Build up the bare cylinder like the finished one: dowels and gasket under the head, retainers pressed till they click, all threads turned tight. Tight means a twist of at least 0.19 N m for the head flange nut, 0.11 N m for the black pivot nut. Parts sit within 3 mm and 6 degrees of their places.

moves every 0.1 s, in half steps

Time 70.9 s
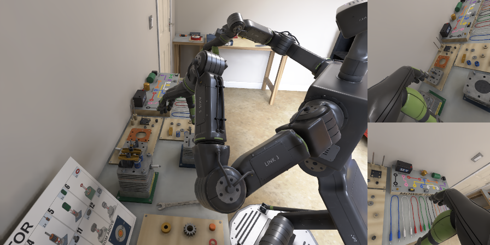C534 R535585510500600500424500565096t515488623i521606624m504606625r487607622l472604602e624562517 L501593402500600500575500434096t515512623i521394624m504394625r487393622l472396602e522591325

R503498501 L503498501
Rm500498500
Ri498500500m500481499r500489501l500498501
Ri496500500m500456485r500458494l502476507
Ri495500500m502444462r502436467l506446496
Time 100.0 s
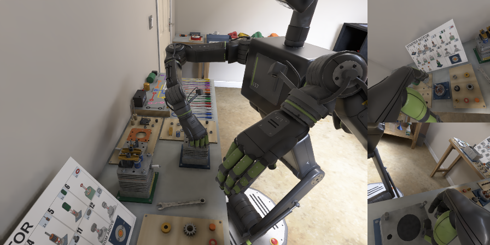C534 R519636415507599514563507423006t517532607i518562608m506544574r490541565l478540558e495571499 L534577325500600501594500533096t515512623i521394624m504394625r487393622l472396602e611575306

R500496502492500503500r500499501
R500496502490500503500
R501498504490500503500l501499501
R500498502490500503500
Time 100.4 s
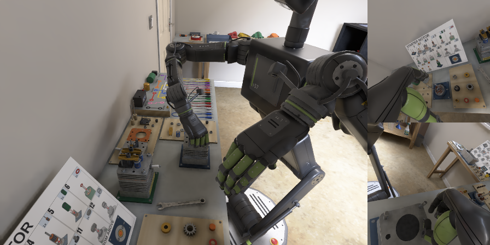C534 R519635415505600508563503423006t517532607i518562608m506543574r490540566l478540559e495571502 L534577325500600501594500533096t515512623i521394624m504394625r487393622l472396602e610576306

R500500502490500503500
R502500502492500503500
R502498502492500503500
R500498502490500503500
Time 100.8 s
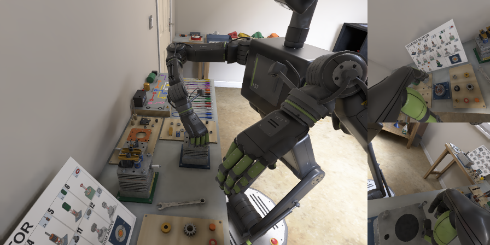C534 R519636415502600502563500423006t517532607i518562608m506543574r490540566l479539560e496572504 L534577325500600501594500533096t515512623i521394624m504394625r487393622l472396602e611576306

R501498504490500503500
hold
R502498502498500500500
hold
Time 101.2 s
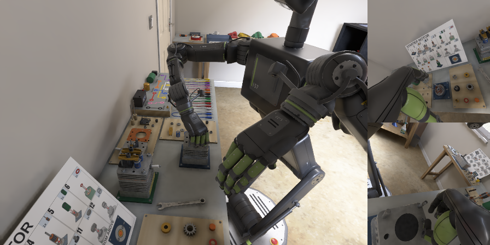C534 R519636415501600497564497423006t517532607i518562608m506543574r490540566l479539560e496573507 L534577325500600501594500533096t515512623i521394624m504394625r487393622l472396602e611576306

hold
R500498502t500505500i501495500
hold
Ri501495500
Ri500495500
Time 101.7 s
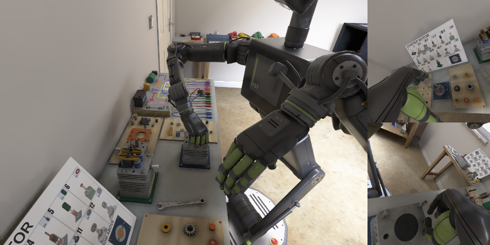C534 R519636415501600497564497423000t517536607i519557608m506543574r490540566l479539560e496573506 L534577325500600501594500533096t515512623i521394624m504394625r487393622l472396602e611576306

Ri500495500
Rt500501500i500495500
Rt500502500
Rt500504500
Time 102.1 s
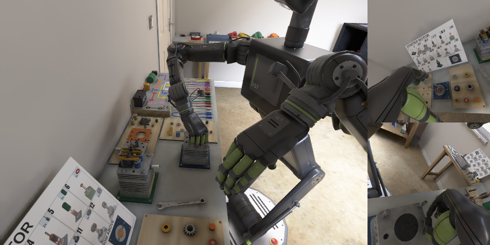C534 R519636415501600498563497423000t517538607i519552608m506543574r490540566l479539560e496573506 L534577325500600501594500533096t515512623i521394624m504394625r487393622l472396602e611576306

Rt500504500
R501502504t500502499i500499499
R501506504t501502498i501496498m500500499r500500498l500500499
R502510502i501496498m500500497r500500497l500500498
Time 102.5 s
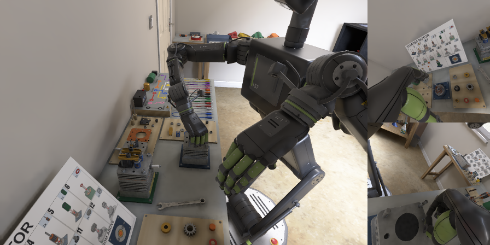C534 R519636415501600498563497423000t517540607i519552608m506543574r490540566l479539559e496573507 L534577325500600501594500533096t515512623i521394624m504394625r487393622l472396602e611576306

R502510502r500500497l500500497
R500510502t500502499m500500497r500500497
R501510504m500500497r500501498l500501498
R503512504r500501498
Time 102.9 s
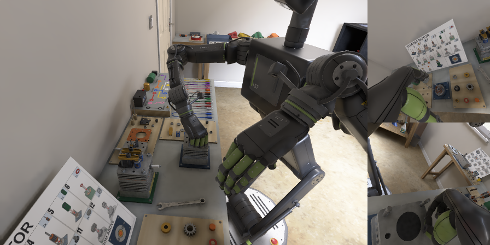C534 R519639415501600498563497423000t518540606i520551608m507543570r490540562l479539556e496575506 L534577325500600501594500533096t515512623i521394624m504394625r487393622l472396602e611576306

R503512504l500501499
R503514504t501511494i502489492
R503518504t503519488i504482485m500500499r500501499l500500499
R503524504t502516491i503484488m500501498r500501498l500500498
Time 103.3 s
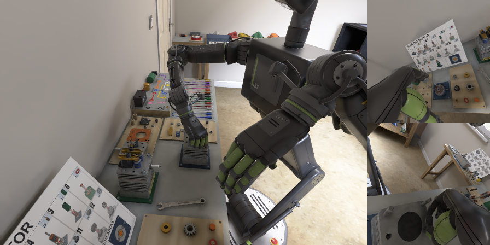C534 R519640415501600497563497423000t517541604i520550606m507543568r490541561l478540555e497575506 L534577325500600501594500533096t515512623i521394624m504394625r487393622l472396602e610576306

R501528504t503515493i503486491
Rt503515493
Rt503516493i503485491
Rt503517492
Ri503484490
Rt503518491m500500499
R501522504t503516492m500500497r499501498l501501498
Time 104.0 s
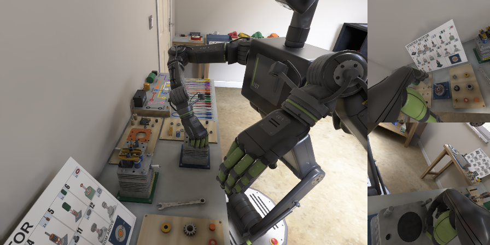C534 R519640415500600496563497423000t517541603i520550606m507544567r490542559l478540554e497576506 L534577326500600501594500533096t515512623i521394624m504394625r487393622l472396602e610576306

R501518504t502511495i502489494
R501514504t501507498i501493497m500500497r500501497
R501510504t501502501i501498500m500500497l500501498
R501506506t500500502i500500501m500501498r500501498
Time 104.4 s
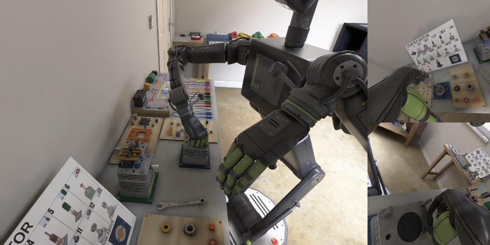C534 R519640415501600497563497423000t517540604i520550606m507545563r490543557l479541551e497575506 L534577325500600501594500533096t515512623i521394624m504394625r487393622l472396602e610576306

R501504506t502509495i502491494m500500502r500500501l500500501
R501502504t504519487i504482485
R501498504t504519486i505481484
R502496504t503516490i504485489m500501498r500501498l500501498
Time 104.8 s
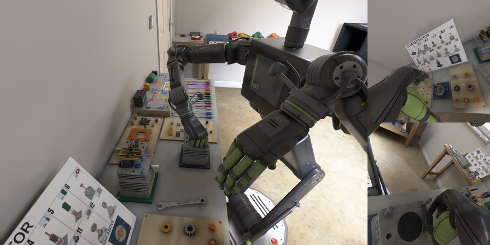C534 R519640415501600498563498423000t517541604i519551606m507544564r490543558l478541552e497575506 L534577325500600501594500533096t515512623i521394624m504394625r487393622l472396602e610576306

R502492502t502511493i503489492
R500482502t501507495i502493495
R502476502t501502498i502497498m500501497r499501498l500501498e498482500
R503474504t500497501i501502501r499501498
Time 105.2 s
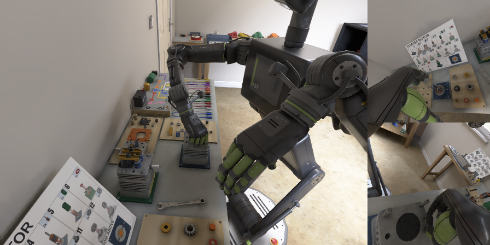C534 R519637415501600497563497423000t517540604i520551606m507546561r490544555l478543550e496573507 L534577325500600501594500533096t515512623i521394624m504394625r487393622l472396602e611575306

R502474502t500497501m500499501r500500501l500499501
R500484502m500498505r500498503l501498503
Rt501504498i500495497m500498506r500498505l501498505
Rt503516490i503485489m500499505
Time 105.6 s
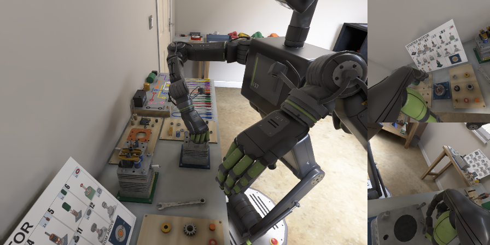C534 R519633415501600498563498423000t517538605i520552607m507544565r490542557l478541552e496571507 L534577325500600501594500533096t515512623i521394624m504394625r487393622l472396602e611575306

Rt505525481i505478480m500500501r500500501l501500501
R503498504500500498500t504522484i504481483m500501498r500501498l500500499
R500500502505502491500t503514490i504489490m499500500r500500499l501500500
R496502501510504485500t501499498i501504498m500498504r500498504l500500502
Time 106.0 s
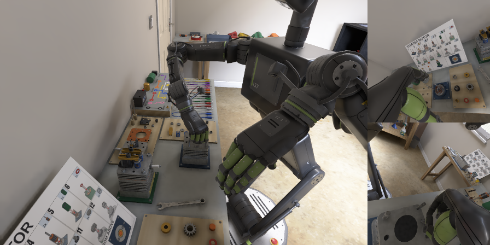C534 R519634415504600499563497422000t517541604i520550606m507545565r490542558l478541553e496572507 L534577325500600501594500533096t515512623i521394624m504394625r487393622l472396602e611575306

R496502501512504482500t500487503i499516502m500497506r500499504l501498506
R496502501512504482500t500485504i499517503m500500507r500497504
R496502501512504482500t499488503i498512503m500501505r500498503l500500503
R498502500514504482500t500496500i499503501r500499503l500500502
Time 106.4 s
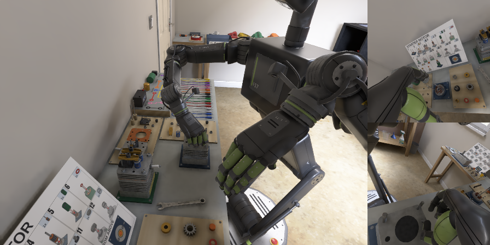C534 R518634415518598508560496420012t517528606i519566608m506543573r490539563l479539558e496574503 L534577325500600501594500533096t515512623i521394624m504394625r487393622l472396602e611575306

R498502502514504482500
R496502503512504482500t501501500i500499500
R496504501512504482500i500499500r500501501
R496504501512504482500t500502501i500499500r500501501e497502476
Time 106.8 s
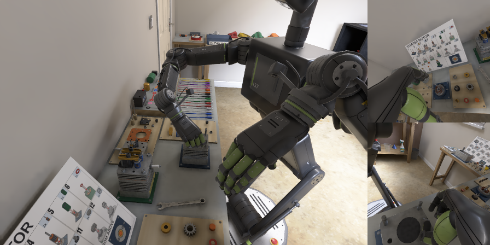C534 R518635415531594517557496418012t518528606i518566608m507543574r490540565l479539559e496577499 L534577325500600501594500533096t515512623i521394624m504394625r487393622l472396602e611575306

R498504500512504482500
R496502503512504484500t500501500i500499500
hold
R500500502502502498500t500501500i500499500
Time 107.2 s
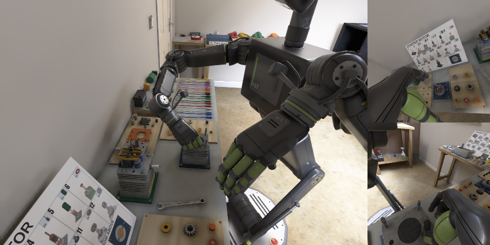C534 R518636415542588523554496416010t518529606i518565608m507543574r490540566l479539559e495578495 L534577325500600501594500533096t515512623i521394624m504394625r487393622l472396602e611575306

hold
hold
R500502502
R500508502
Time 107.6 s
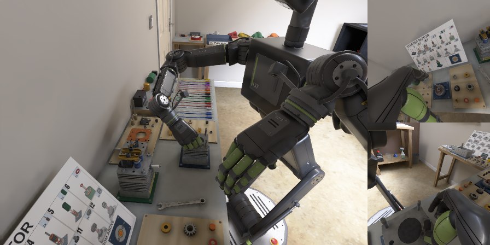C534 R518636415542588523554496416009t518530607i518564608m507543574r490540566l479539559e495578495 L534577325500600501594500533096t515512623i521394624m504394625r487393622l472396602e611575306

R500512502
R501512504
R501512504
R500510502502500502500
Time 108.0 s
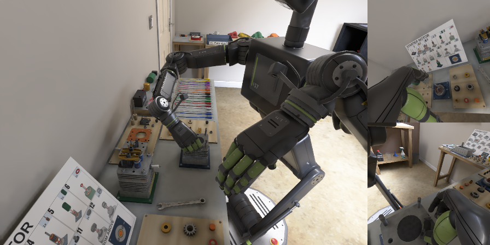C534 R517639415542588523554496416009t518530607i518564608m507543574r490540566l479539559e496580495 L534577325500600501594500533096t515512623i521394624m504394625r487393622l472396602e611575306

R502506502
R502500502
hold
hold
Rt500504500i500495500
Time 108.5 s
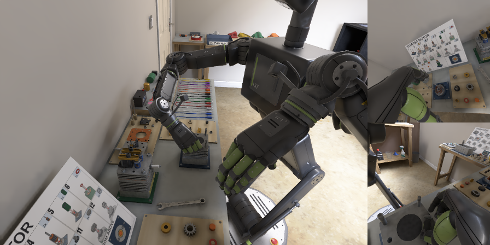C534 R517640415541588524554498416009t518530607i518564608m507543574r490540566l479539559e496580494 L534577325500600501594500533096t515512623i521394624m504394625r487393622l472396602e611575306

hold
Ri500494500
Rt500502500i501494500
Rt500502500i501494500
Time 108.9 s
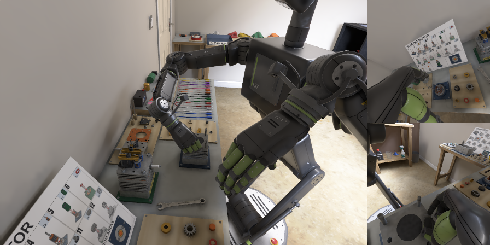C534 R517640415541588524554498416000t518534607i519557608m507543574r490540566l479539559e496580494 L534577325500600501594500533096t515512623i521394624m504394625r487393622l472396602e611575306

Rt500498500i501494500
Rt500499499i500499499
Rt500502498i500497498m500500499r500500499l500500499
Rt501506497i501496497m500500497r500500497l501500497
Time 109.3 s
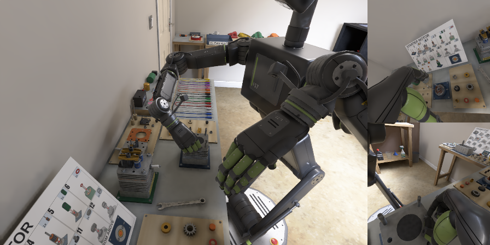C534 R517640415541588524554498416000t518534606i519553608m507543573r490540565l478539559e496580494 L534577325500600501594500533096t515512623i521394624m504394625r487393622l472396602e611575306

hold
Rt500505498m500500497r500500497
Rm500500497r500500497l501500498
Rm500500497l501500498
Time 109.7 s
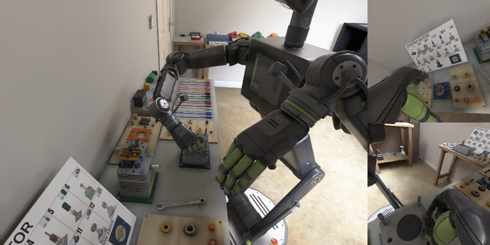C534 R517640415541588524554498416000t518535606i520553608m507543569r490540562l479539556e496580494 L534577325500600501594500533096t515512623i521394624m504394625r487393622l472396602e611575306

Ri500495498m500500497r500500497l500500498
Rm500500497r500500497l500500498
hold
Ri501495497m500500497r500501498l500501498
R500498502
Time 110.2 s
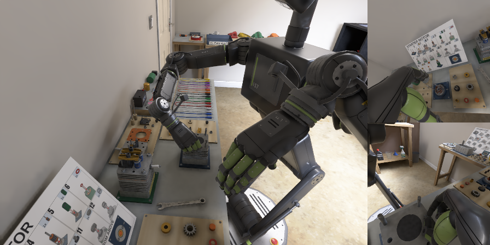C534 R518640415541588524554498416000t517535606i519553608m507543566r490540558l479540553e496580494 L534577325500600501594500533096t515512623i521394624m504394625r487393622l472396602e611575306

R500494502
R500490502t501505498m500501498r500501499l500501499
R503488504
R503488504
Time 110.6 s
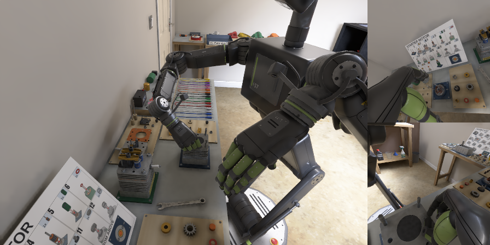C534 R517639415541588524554498416000t518535606i519553608m507544563r490541557l478541552e495579494 L534577325500600501594500533096t515512623i521394624m504394625r487393622l472396602e611575306

R500488502m500501500r499501499l500501499
R500488502
R502490502
R502492502
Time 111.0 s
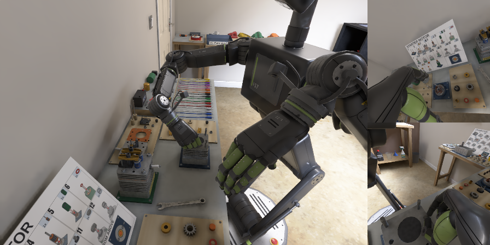C534 R518637415541588524554498416000t518535607i519553608m507545563r490542556l478542551e495578495 L534577325500600501594500533096t515512623i521394624m504394625r487393622l472396602e611575306

hold
hold
R501498504
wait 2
R502496502495500507500
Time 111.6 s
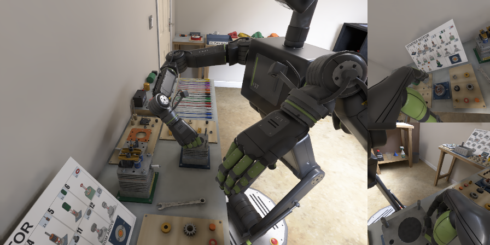C534 R517636415541588524554498416000t518535607i519553608m507545563r490542556l478542551e495578495 L534577325500600501594500533096t515512623i521394624m504394625r487393622l472396602e611575306

R502496502492500513500
R503494504490500517500
R504494503490502519500
R504494503489502522500
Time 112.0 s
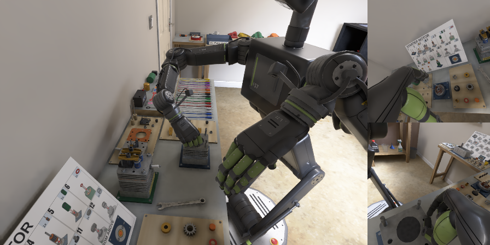C534 R517636415530594518554498416000t518535607i519553608m507545563r490542556l478542551e495576499 L534577325500600501594500533096t515512623i521394624m504394625r487393622l472396602e611575306

R504496503487502524500e501480522
R503496504487502526500
R504496503487502526500
R504496503486502528500
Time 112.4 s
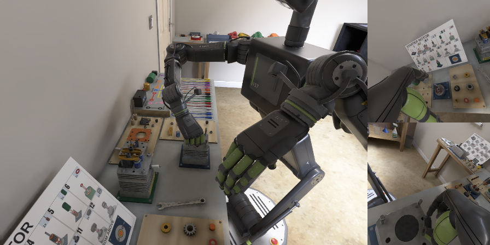C534 R517635415512599508553501415000t518535607i519553608m507545563r490542556l478542551e496571504 L534577325500600501594500533096t515512623i521394624m504394625r487393622l472396602e611575306

R504498503484502530500
R505498505484502532500e503474520
R504498503484502532500
R504498503482502533500
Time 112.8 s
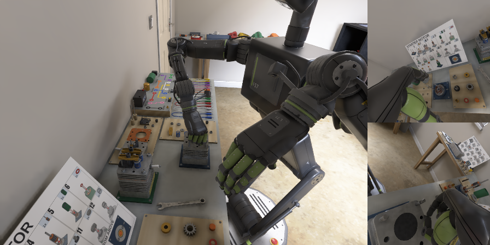C534 R517635415489599496551503414000t518535607i519553608m507545563r490542556l478542551e496567508 L534577325500600501594500533096t515512623i521394624m504394625r487393622l472396602e611575306

R504498503482502535500
R504500503482502535500
R504500503482502535500
R504502503482502535500
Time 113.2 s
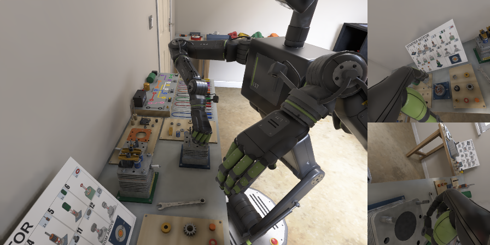C534 R517635415464592484549504413000t518535607i519553608m507545563r490542556l478542551e498571513 L534577325500600501594500533096t515512623i521394624m504394625r487393622l472396602e611575306

R504502503482502535500
R504502503484502532500
R503502504484502532500
R502502502484500532500
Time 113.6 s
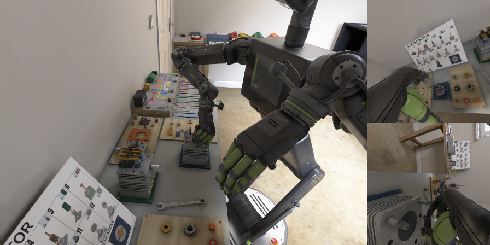C534 R517635415443578474546504411000t518535607i519553608m507545563r490542556l478542551e501582516 L534577325500600501594500533096t515512623i521394624m504394625r487393622l472396602e611575306

R504502501486500530500
R504502501486502528500
R504502503487502526500
R503502504489502524500
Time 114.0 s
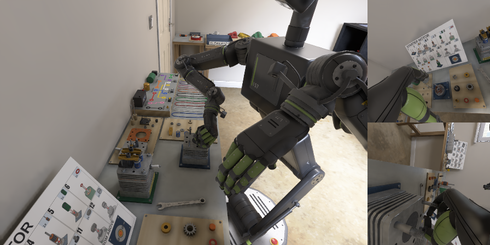C534 R517636414429562468544504410000t518535607i519553608m507545563r490542556l478542551e506592518 L534577325500600501594500533096t515512623i521394624m504394625r487393622l472396602e611575306

R503504504489500522500
R502504502490500517500
R502504502492500515500
R502502502495500511500
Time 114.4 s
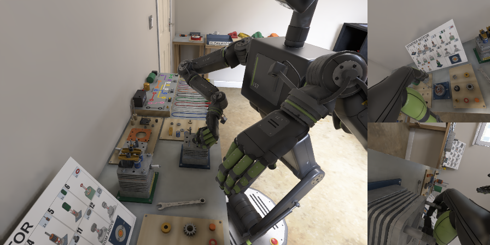C534 R517636414421549464543504410000t518535607i519553608m507545563r490542556l478542551e510599520 L534577325500600501594500533096t515512623i521394624m504394625r487393622l472396602e611575306

hold
hold
hold
R503500504
R504500503
